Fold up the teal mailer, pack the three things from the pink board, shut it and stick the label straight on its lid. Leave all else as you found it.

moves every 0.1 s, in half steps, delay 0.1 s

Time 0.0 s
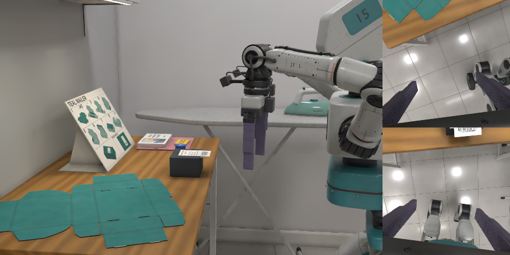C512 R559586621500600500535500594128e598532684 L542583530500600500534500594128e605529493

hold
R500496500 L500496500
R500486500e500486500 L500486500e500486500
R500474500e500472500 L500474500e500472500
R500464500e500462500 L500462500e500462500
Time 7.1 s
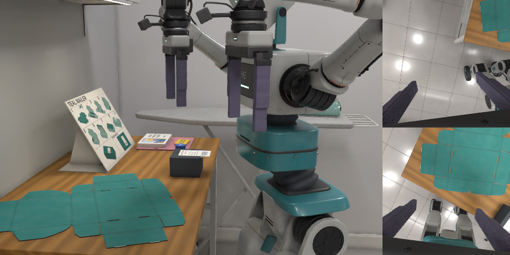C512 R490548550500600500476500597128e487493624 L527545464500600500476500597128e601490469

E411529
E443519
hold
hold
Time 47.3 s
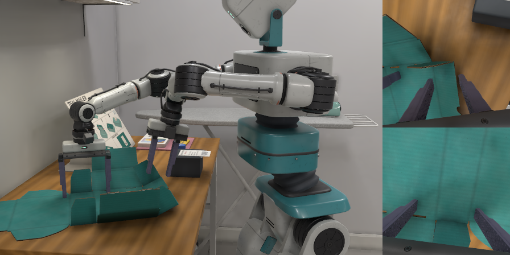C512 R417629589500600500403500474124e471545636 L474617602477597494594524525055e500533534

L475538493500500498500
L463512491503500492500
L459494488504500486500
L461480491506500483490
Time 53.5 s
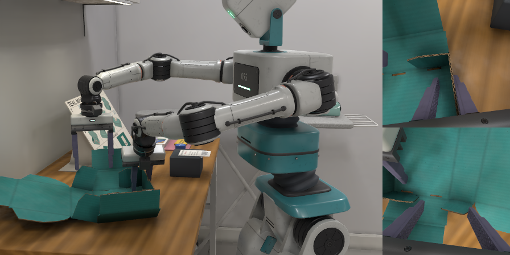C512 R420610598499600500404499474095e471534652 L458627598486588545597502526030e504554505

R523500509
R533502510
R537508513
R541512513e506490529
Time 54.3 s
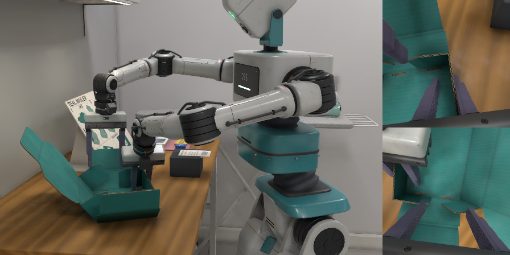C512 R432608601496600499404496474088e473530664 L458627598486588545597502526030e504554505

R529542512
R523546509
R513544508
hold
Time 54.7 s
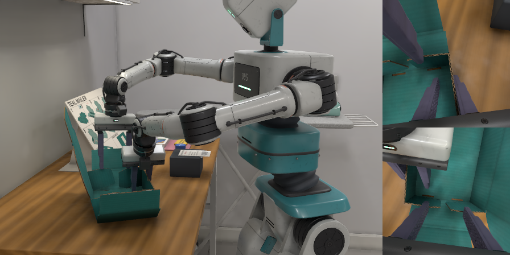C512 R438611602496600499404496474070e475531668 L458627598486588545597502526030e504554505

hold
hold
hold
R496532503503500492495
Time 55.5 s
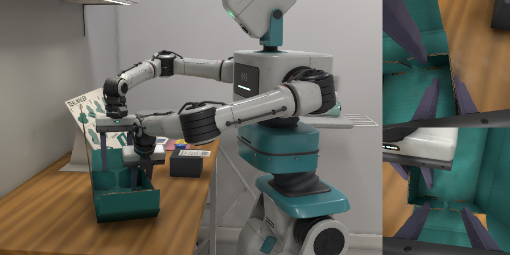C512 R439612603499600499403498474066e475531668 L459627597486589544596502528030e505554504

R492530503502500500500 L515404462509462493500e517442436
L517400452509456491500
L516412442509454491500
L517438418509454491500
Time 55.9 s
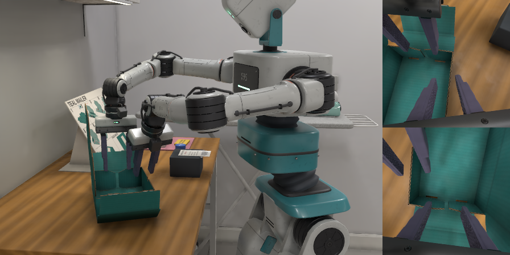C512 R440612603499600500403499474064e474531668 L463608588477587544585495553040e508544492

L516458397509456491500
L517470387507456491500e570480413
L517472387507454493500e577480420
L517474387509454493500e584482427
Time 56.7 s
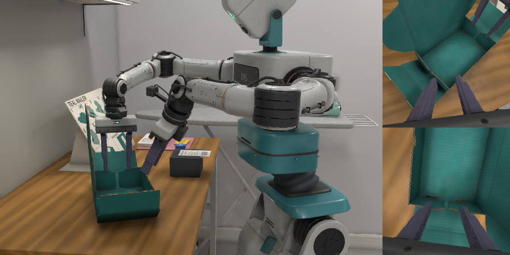C512 R440612603499600500403499474063e474531668 L471590538458585532527478594040e545535457

L455508395509454493500
L439518399507454493500
L432522402507456493500
L432524404507458493500e496504501
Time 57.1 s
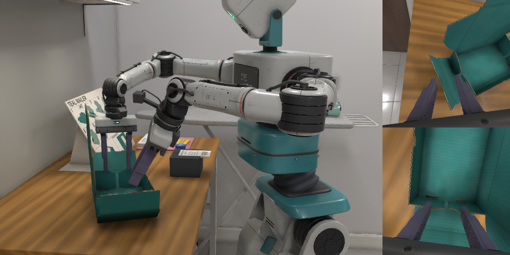C512 R440612603499600500403499474063e474531668 L462592518453585523497472596040e551536454

L435530411507462495500e492504503
L451556445503478496500e485514506
L466582481500492498500e481522508
L479582505
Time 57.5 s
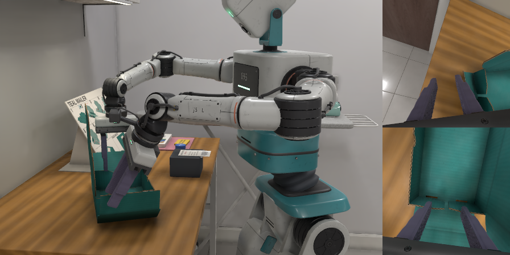C512 R439612603499600500403499474063e474531668 L451601503452586516475469592040e549538455

L488566513
L493538509
hold
hold
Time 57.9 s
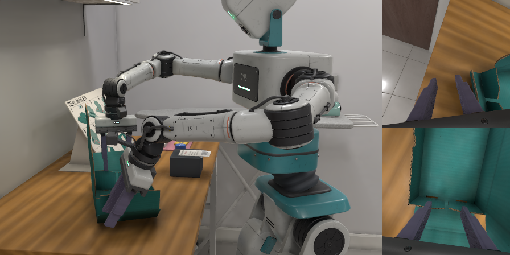C512 R439612603499600500403499474063e474531668 L449612505451586516475469592040e546543456

hold
hold
L482490556497498504500
L470478607497496510526
L473478597496496512500
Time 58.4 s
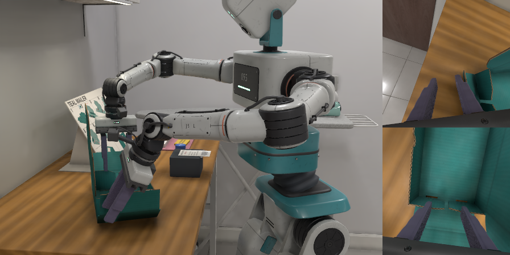C512 R439612603499600500403499474063e474531668 L447610513449585515475469592040e543543457

L481488566496496512500
L482492556496496512500
L479492566496496512500e455504532
L477498570496496512500e453506536
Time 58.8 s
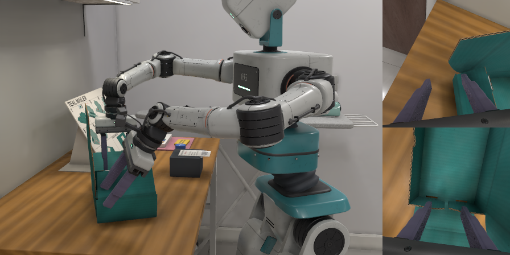C512 R439612603499600500403499474063e474531668 L444606528440580510474469592066e533544463

L477508568496496514500e454518540
L482524558498498512500e462530539
L486536547496498512497e471534534
L491542525487496510500e473528533
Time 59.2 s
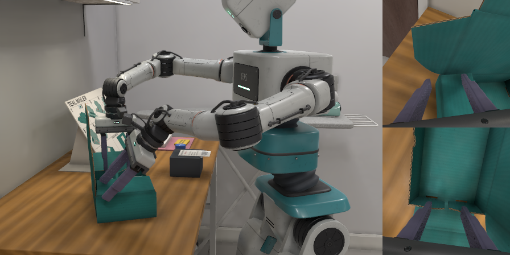C512 R439612602499600500403499474063e474531668 L440607541433574506475469592066e524548472

L495544505479496509487
L499542496474496511500
L499540494474496511486
L499536490474496511500
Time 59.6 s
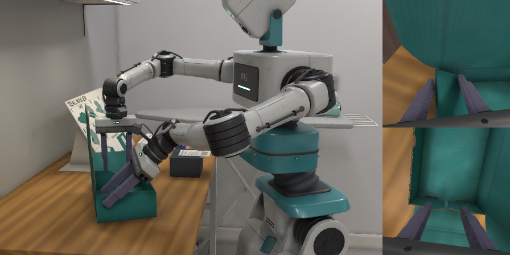C512 R439612602499600500403499474063e474531668 L440615542426567492473482595044e518554479

L501534494477500509490
L499532490477500505490
L499530494482500502485
L497524490488500500500
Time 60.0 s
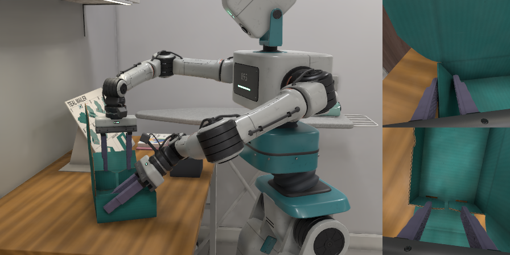C512 R439612602499600500403499474063e474531668 L441620540421558480473497596025e515558485

L497524494e497500504
L499526492
L499528490
L499530490
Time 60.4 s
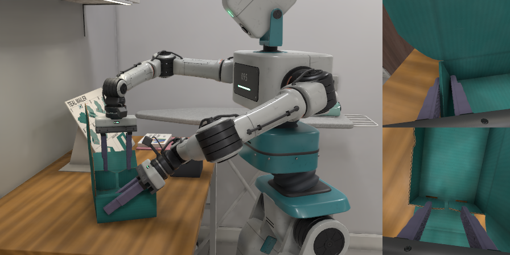C512 R439612602499600500403499474063e474531668 L441621539420556479474499597020e515558486

L499532490501498494490
L499528490499498494490
L499522490499498494490
hold
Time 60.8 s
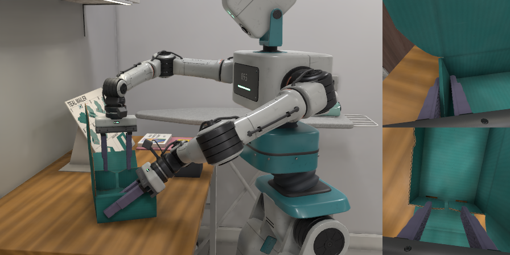C512 R439612602499600500403499474063e474531668 L441623539420557479474499596016e515560486

L499516494500500498493
L499516494499498496494
L499516496498498498495
L499516496498498498495
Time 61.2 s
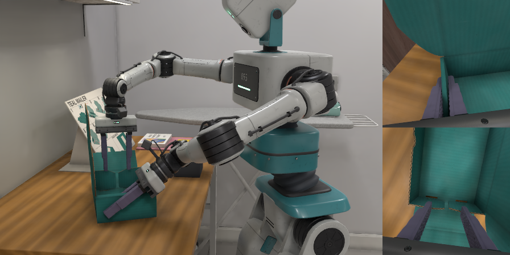C512 R439612602499600500403499474063e474531668 L441623538421558479474499596009e515559485

L496514497500498498495
hold
hold
L496514497
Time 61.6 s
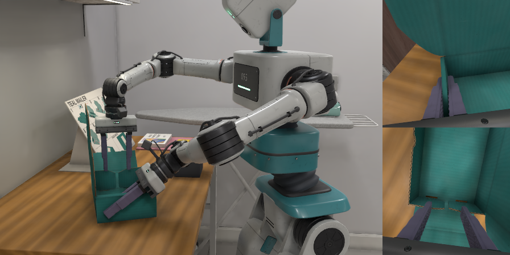C512 R439612602499600500403499474063e474531668 L441623538421557479474500596008e515560485

L496514497500498498509
L496520497
L496530497
L496536497
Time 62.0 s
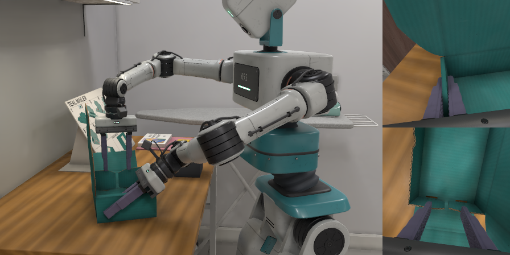C512 R439612602499600500403499474063e474531668 L441624538421557479474500596010e515560485

L496538497500500498509
L496540497
L495540495
L493538495497500506509
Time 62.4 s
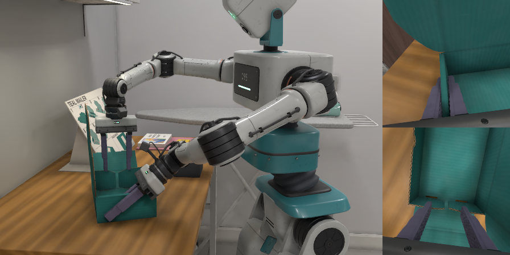C512 R439612602499600500403499474063e474531667 L442626538423561479473499596011e516560485

L493536495497500508515
hold
hold
L492532485483498508500
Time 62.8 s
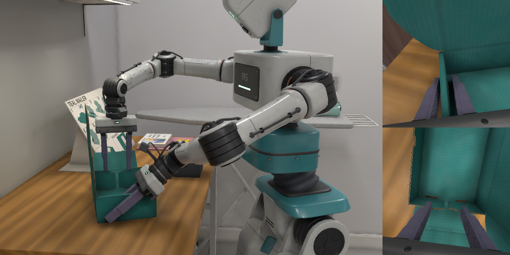C512 R439612602499600500403499474063e474531667 L442626539424562481474498596026e516560485

L493530479467498508500e483516536
L493530479469498508500e483516536
L492532485481498510500
hold
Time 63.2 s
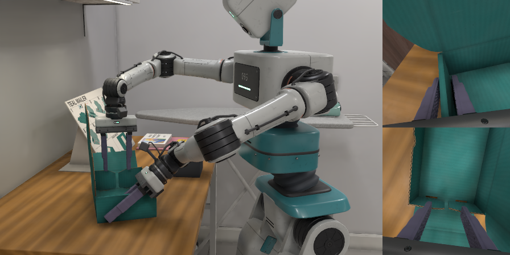C512 R439612602499600500403499474063e474532667 L442626537424560474476511596026e513559488

hold
hold
R493508505
R493484505500504498477
R490446513492522497500e512474528
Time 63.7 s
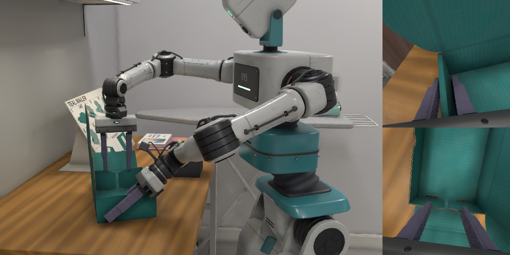C512 R439611603500600500403500475065e475531668 L442626537424560474476512596026e513559488

R487414518482544498500e523464552
R481414534474564497500e535470571
R471430549472576496500
R453462562470582496500
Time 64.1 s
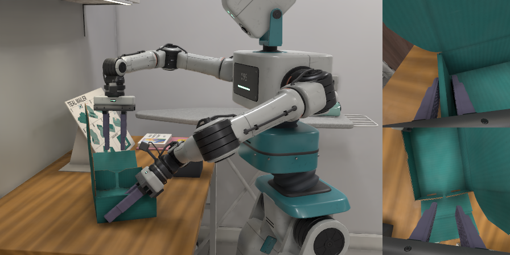C512 R436593611497599483402500519040e482525682 L442626538424560474476512596026e513559488

R440494569468582496500
R432518574469582494500
R428526573471582494500
R430532569470582496500e540518546
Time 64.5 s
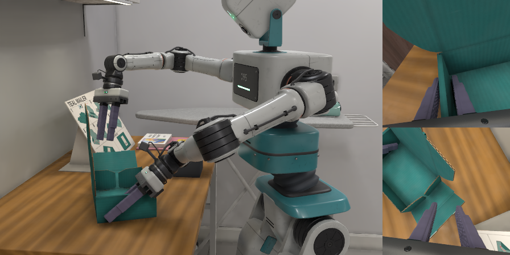C512 R424593624486593467426512567040e489529694 L442626538424560474476512596026e513559488

R439538561472578498500
R462558529478562499500
R484580500484544498500
R494578487492522499500
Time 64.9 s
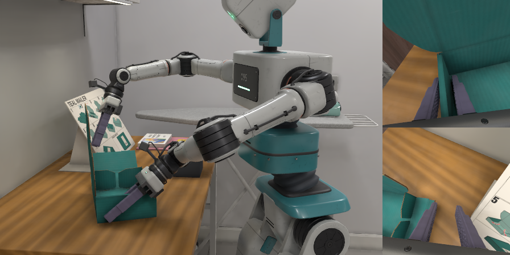C512 R415602634469587462469529591040e496534702 L442626538424560474476512596026e513559488

R499560480
R508532453500500500500
R518508428
R518488428499502504500e482486481
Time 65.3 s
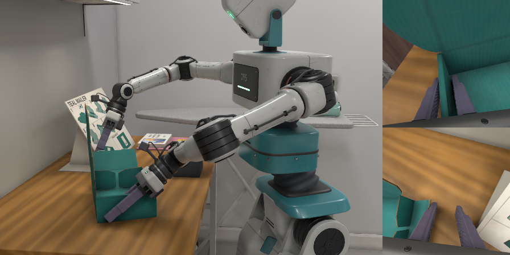C512 R416611625466586462475531592039e494537699 L442626538424560474476512596026e513559488

R516480438497502510527
R514488439494500511500
R509492451496502512500
R511490445496504512500
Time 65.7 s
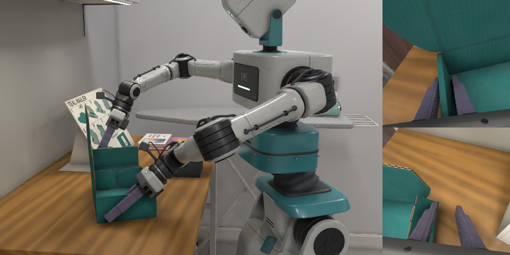C512 R420607615459583461475531592040e492535698 L442626538424560474476511596026e513559488

R515492433496504514500
R516500429496504514500
R515510433496504512500
R514522443496502512500
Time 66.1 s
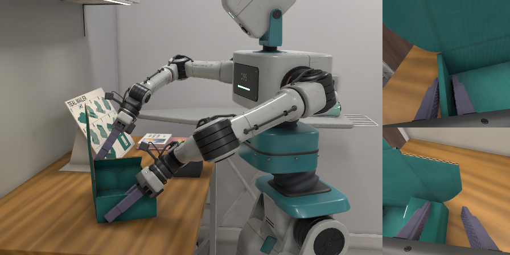C512 R424606601450577461475530592066e489536694 L442626538424560474476512596026e513559488

R510534455496502512497e481526473
R505544476504504515500e483530474
R499546494513504520487e484532472
R495542505517504522500
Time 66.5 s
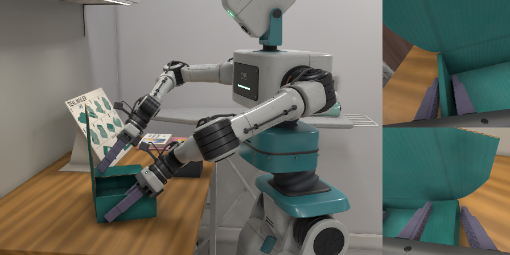C512 R426612594440571463474526593055e485542689 L442626538424560474476512596026e513559488

R495542507517504520487
R492538511515504520500
R497534508515502520490
R494532511516502518476
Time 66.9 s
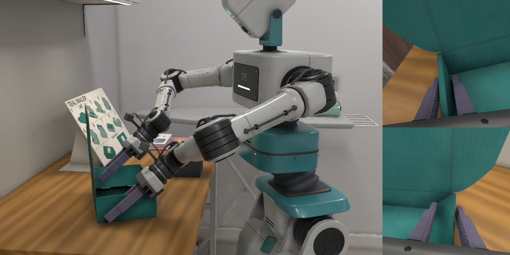C512 R425618596427563473474510596033e482549684 L442626538424560474476512596026e513559488

R495530507515500512500
R496530503510498503500
R493532505
R495532507
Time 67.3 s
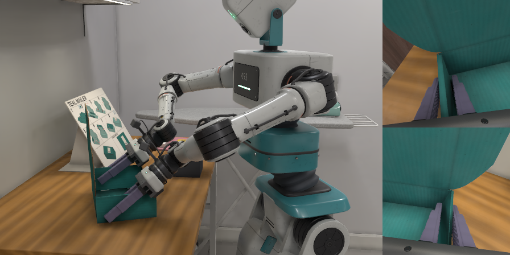C512 R425620597420556478473500596020e482553681 L442626538424560474476512596026e513559488

R495530509501500494497
R494532511
R494534511503500494490
R494530511505502495491
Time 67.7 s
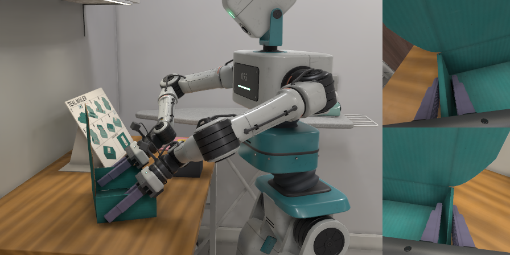C512 R425622598421556477473501596014e482554682 L442626538424560474476512596026e513559488

R495526505503502494494
R497524506503500494494
R497522506503500494494
Re496494497
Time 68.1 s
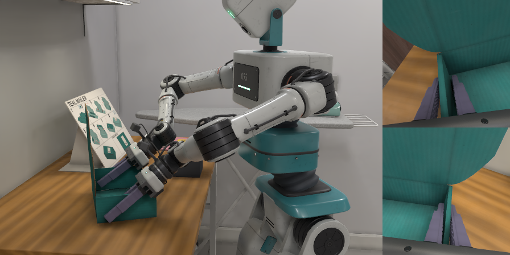C512 R425623598420556478473501596009e482555682 L442626538424560474476512596026e513559488

R497522504503500494495
hold
hold
hold
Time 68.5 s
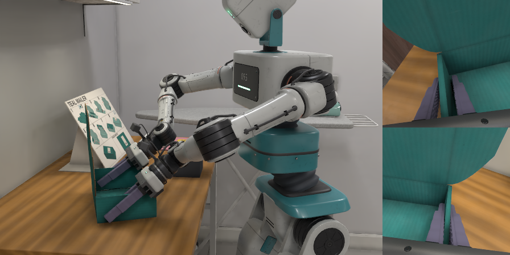C512 R425623598420556478474500596008e482554681 L442626538424560474476512596026e513559488

R497530504501498494509
R497538504
R497544504
R497548504
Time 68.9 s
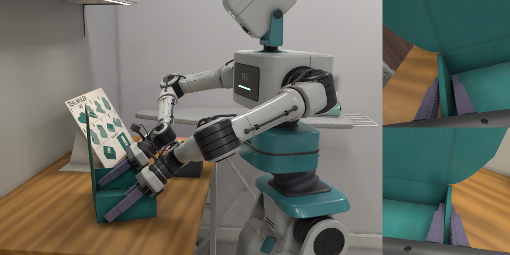C512 R425623598420556478474500596008e482554681 L442626538424560474476512596026e513559488

R496552503501500494509
R494546503500498500500
R492538503
R490536503499498508516
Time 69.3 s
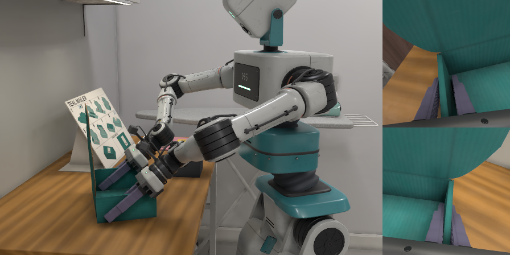C512 R425626599424562479474500596010e482554681 L442626538424560474476512596026e513559488

hold
R489534507501500510500
R484532514514502516500
R481532520525502524500
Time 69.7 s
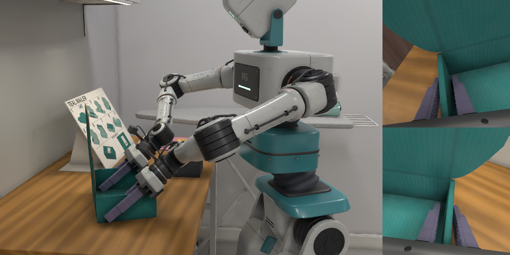C512 R426626598424562478472500596026e482554681 L442626538424560474476512596026e513559488

R482532516519502521500
hold
hold
R489524507495504509514e503516496 L491522491500496512514
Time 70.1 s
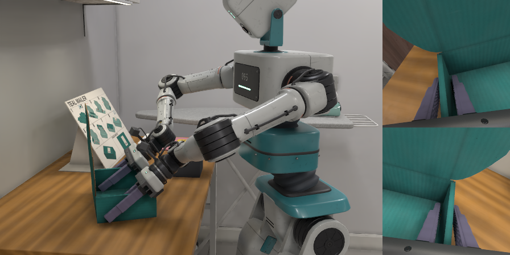C512 R425626599421560484471488595026e480554678 L442626538424560474476512596026e513559488

R490514503487506504500 L491512493509496511500
R492502501485506504500 L491500493511494512500
R492490499485504504500 L490488497511496512500
R494484501490502501500 L492486497509498505500
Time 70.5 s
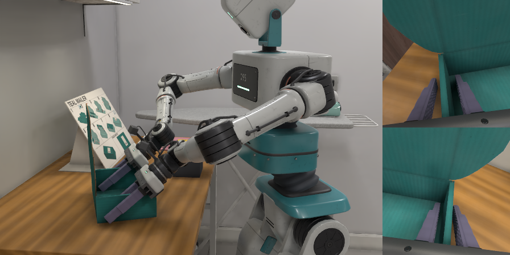C512 R425625598423561479473499596040e481553681 L441625538423560478474502597040e515559485

R497484504498502498500 L500484498504498499500
hold
R498498502500500500500 L500498500
hold
